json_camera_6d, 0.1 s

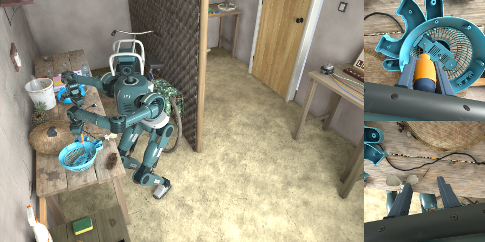R -691 -63 1898, 1 79 62, -66 -46 59, 46. L -632 112 1749, -1 78 62, 9 62 -78, 30. Base. Camera 1349, -1 -79 -62
{"right": {"position": [-0.691, -0.063, 1.898], "rotation": [-0.747, 0.416, -0.519, -0.665, -0.456, 0.592], "gripper": 0.046}, "left": {"position": [-0.632, 0.112, 1.749], "rotation": [0.996, -0.050, 0.077, 0.092, 0.619, -0.780], "gripper": 0.030}, "base": [0.000, 0.000, 0.000]}

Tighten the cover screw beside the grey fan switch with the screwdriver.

{"right": {"position": [-0.691, -0.063, 1.898], "rotation": [-0.747, 0.415, -0.519, -0.665, -0.456, 0.592], "gripper": 0.046}, "left": {"position": [-0.632, 0.111, 1.750], "rotation": [0.846, -0.328, 0.421, 0.534, 0.521, -0.666], "gripper": 0.000}, "base": [0.000, 0.000, 0.000]}
